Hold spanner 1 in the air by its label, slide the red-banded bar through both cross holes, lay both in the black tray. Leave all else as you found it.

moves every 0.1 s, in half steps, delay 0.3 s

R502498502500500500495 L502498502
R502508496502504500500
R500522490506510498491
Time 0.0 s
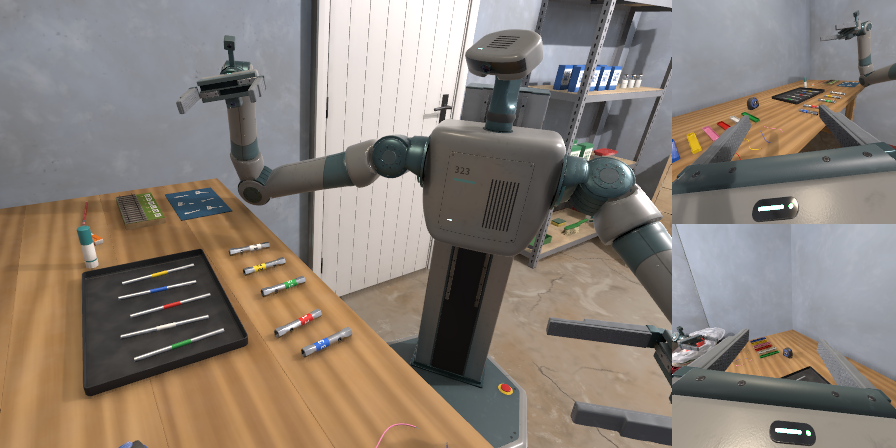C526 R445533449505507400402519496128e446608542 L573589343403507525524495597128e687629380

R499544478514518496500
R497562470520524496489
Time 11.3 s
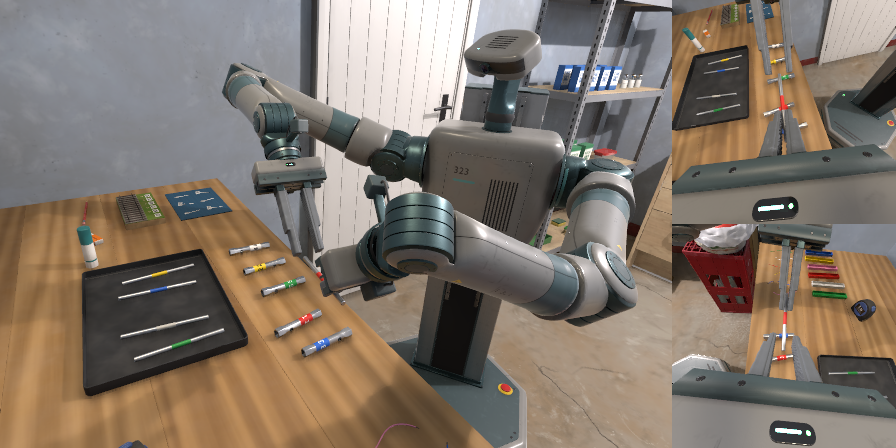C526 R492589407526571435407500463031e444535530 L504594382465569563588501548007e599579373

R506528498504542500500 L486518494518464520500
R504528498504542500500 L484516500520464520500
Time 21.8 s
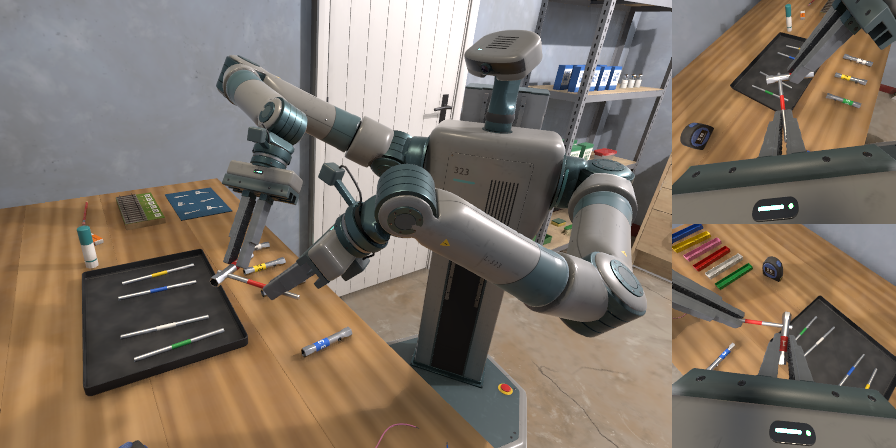C526 R462592397476579443408500539014e445529513 L478592382435570528539500592007e598581374

L464496517
L472498515
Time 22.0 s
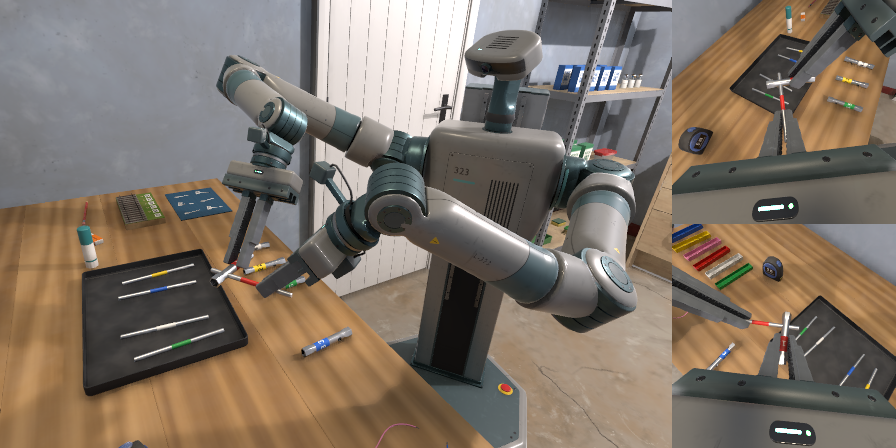C526 R462592397476579443408500539014e445529513 L474592384435570528539500592007e594580376

L480498512
L490498508
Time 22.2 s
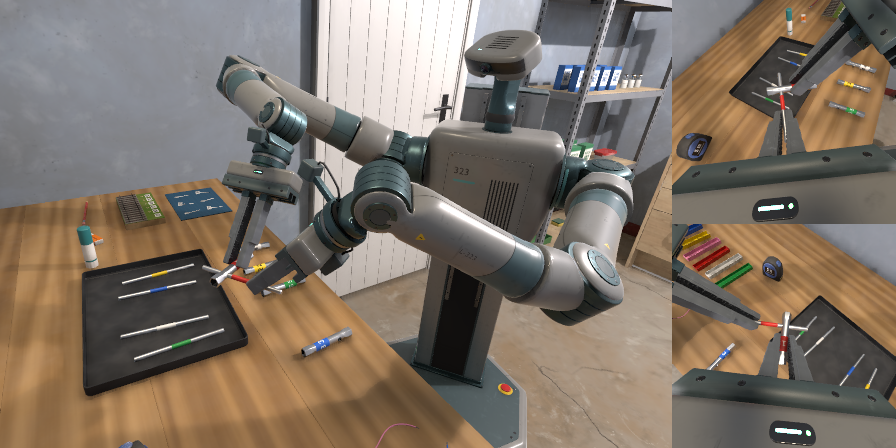C526 R462592397476579443408500539014e445529513 L471592385435570528539500592007e591579378

hold
hold
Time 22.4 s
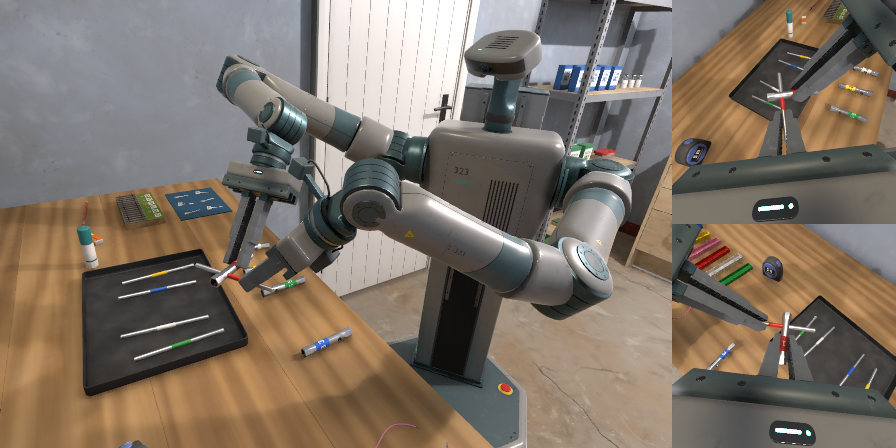C526 R462592397476579444408500539014e445529513 L467592387434570528539500592007e589579380

hold
L502498502500500500521
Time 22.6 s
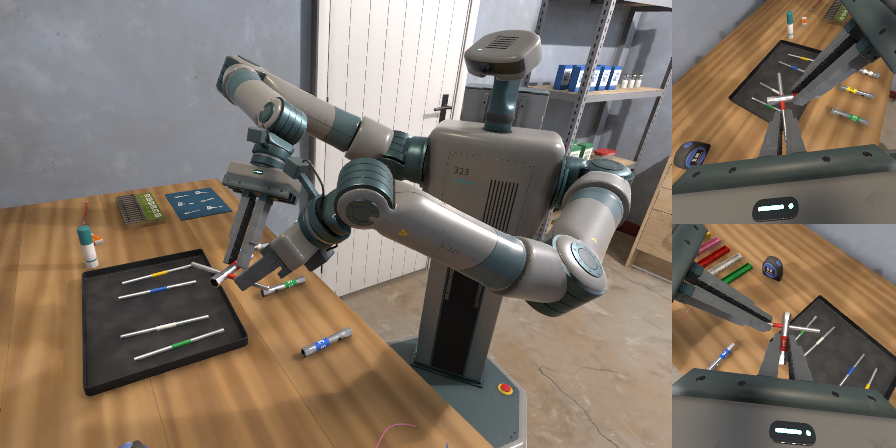C526 R462592397476579444408500539014e445529512 L467592387434570528539500592007e589579380

hold
hold
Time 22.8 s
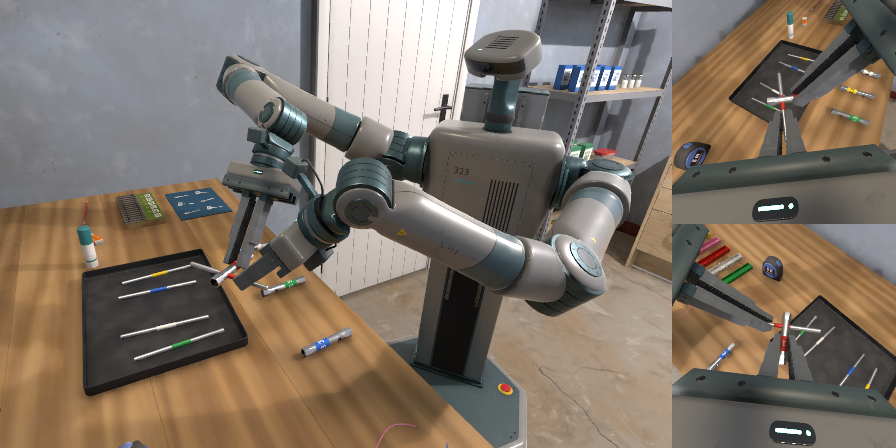C526 R462592397476579444408500539014e445529512 L467592387434570528539500592007e589579380

hold
L510492498
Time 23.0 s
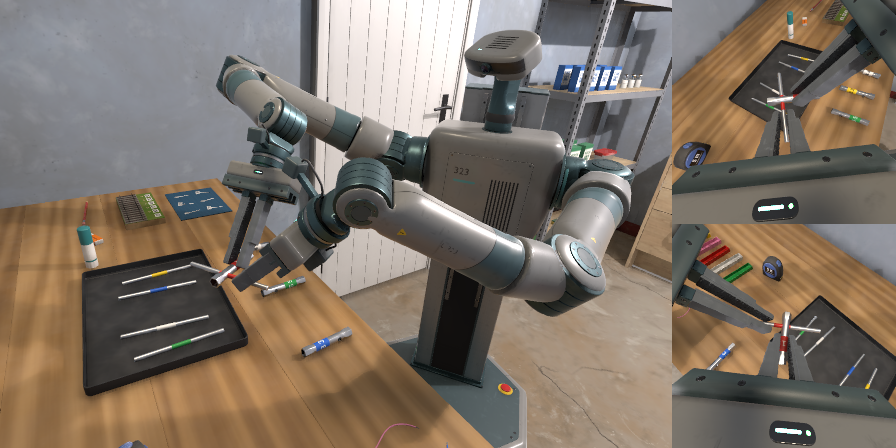C526 R462592397476579443408500539014e445529513 L467592387434570528539500592028e588579380

L522484493
L538472487
L550464481e535486475
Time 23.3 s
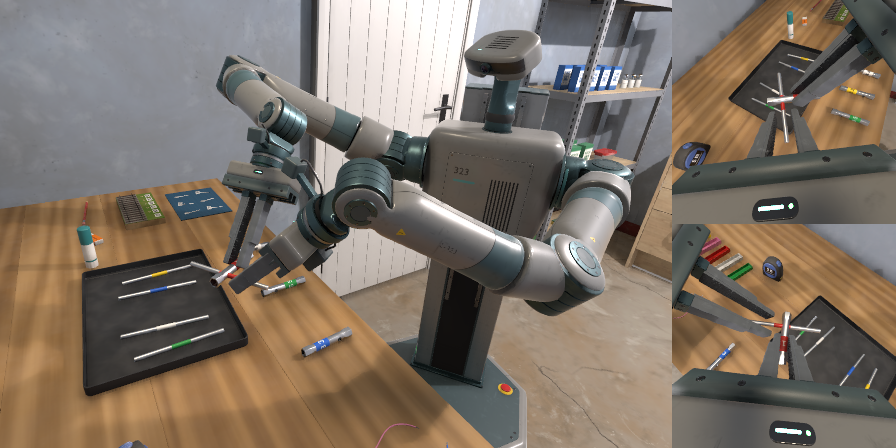C526 R462592397476579443408500539014e445529513 L467592387434570528539500592028e589578380

L550462481
L544468485
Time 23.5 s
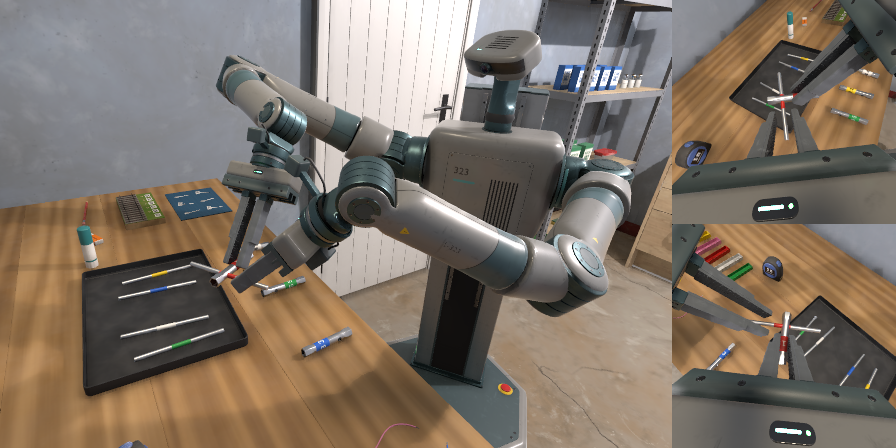C526 R462592397476579443408500539014e445529513 L470590385434570528539500592028e590578379

L530478491
hold
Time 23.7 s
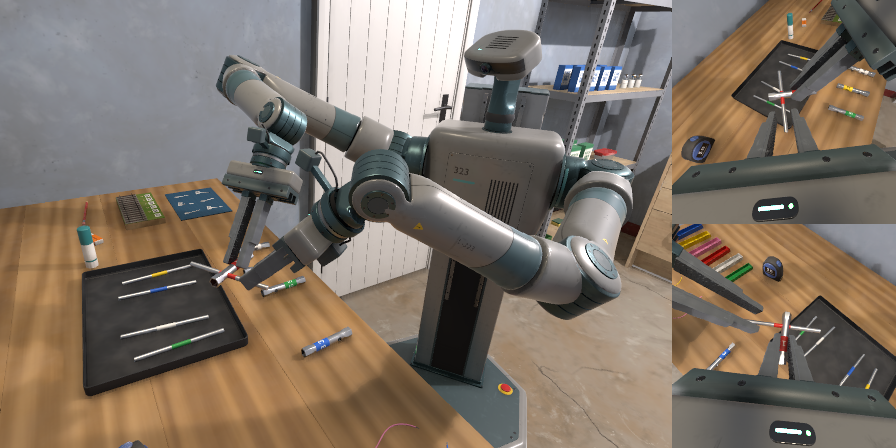C526 R462591396476579443408500539014e445529513 L475587383434570528539500592028e594577376

hold
hold
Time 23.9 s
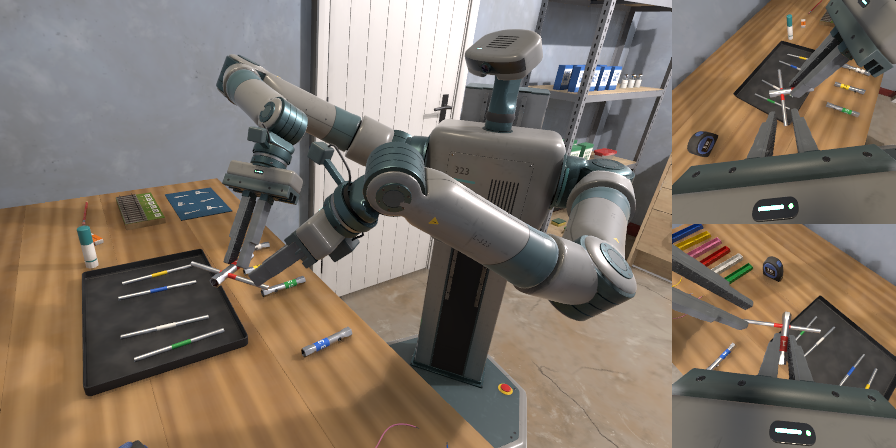C526 R462592397476579443408500539014e445529513 L477585383434570528539500592028e596576375

R484504510498492500500 L524496499
R464510519500484500500 L546494493
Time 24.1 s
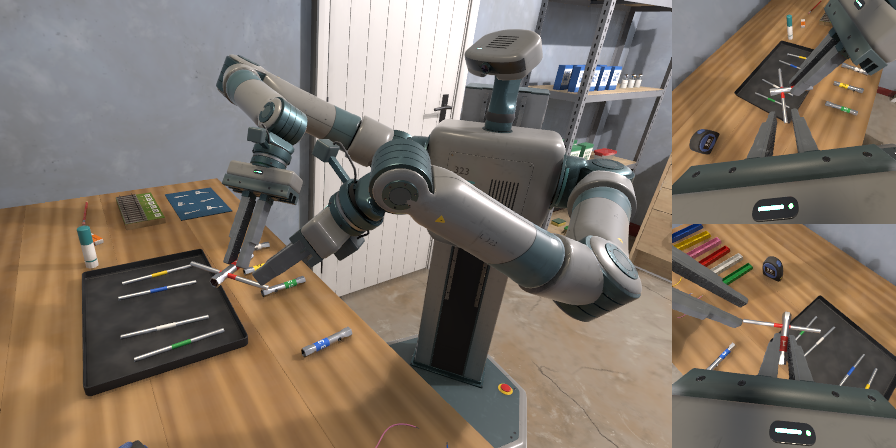C526 R462592397476579443408500539014e445529513 L477585382434570528539500592028e597576374

R433522534500474500500 L576490484
R413526542500466500500 L597488480
R399534550498460500500 L607488479
